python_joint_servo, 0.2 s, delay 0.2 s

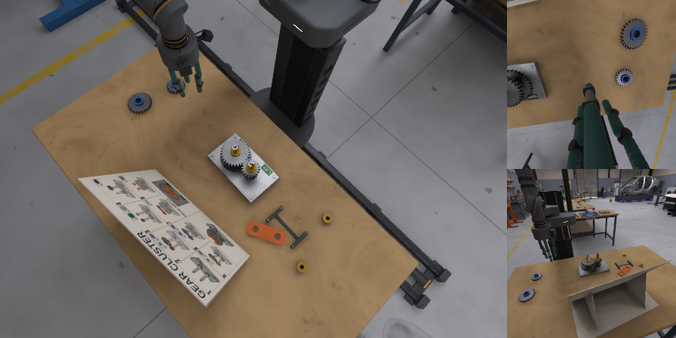R joints 29 -39 29 130 -6 24 -32, 480 -22 156, 0 0 -100, 59 -81 0, 46. Torso joints 886. Base. Camera 719 495 953, -24 -22 -94, -74 67 3
arm.servo_j([0.501, -0.685, 0.508, 2.268, -0.096, 0.421, -0.567])
arm.gripper.move(0.046)
torso.move(0.886)
base.move(0.000, 0.000, 0.000)

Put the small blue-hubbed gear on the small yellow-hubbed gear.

arm.servo_j([0.670, -0.627, 0.627, 2.258, -0.077, 0.296, -0.795])
